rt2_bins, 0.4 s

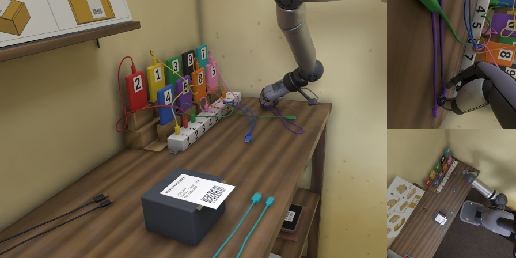R 395 -486 11, 28 -64 -72, 92 40 0, 10, tips 12 23 104, 13 55 105, 5 37 63, -9 34 55. Base. Camera 332 706 419, 25 -89 -38, -97 -24 -8

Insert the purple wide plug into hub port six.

0 129 125 127 128 128 128 220 128 128 128 127 128 128 128 128 128 128 128 128 128 128 128
